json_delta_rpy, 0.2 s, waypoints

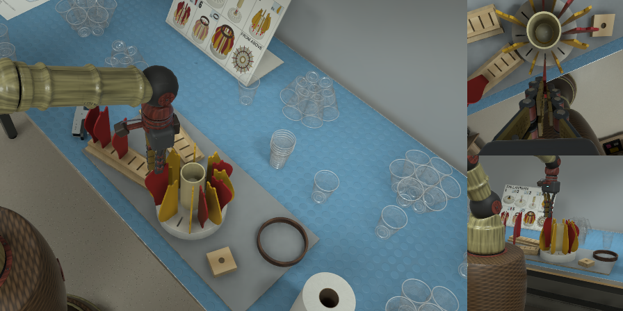R 500 44 1102, -4 0 -100, -7 -100 0, 3. Base. Camera 293 -598 2096, 32 49 -81, 90 -44 9

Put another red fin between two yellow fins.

{"arm": {"position": {"x": 12.0, "y": -3.6, "z": -21.0}, "rotation": {"roll": 0.1, "pitch": -0.8, "yaw": 0.0}, "grip": 0.00}, "base": {"forward": 0.8, "left": 0.0, "turn_left": 0.0}}
